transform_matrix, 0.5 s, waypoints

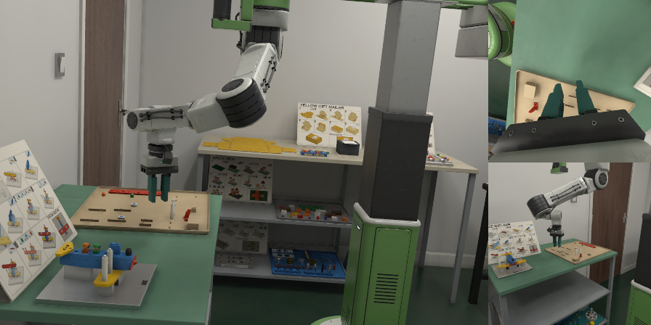R 593 102 123, 0 0 -100, 85 53 0, 27. Base. Camera 383 1546 528, -2 -98 -20, -100 0 7
matrix: -0.532 0.847 0.000 0.593 0.847 0.532 -0.004 0.102 -0.004 -0.002 -1.000 0.123; gripper: 0.027
base: 0.000 0.000 0.000

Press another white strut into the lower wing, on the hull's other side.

matrix: -0.551 0.834 0.001 0.572 0.834 0.551 0.000 -0.071 -0.001 0.001 -1.000 0.092
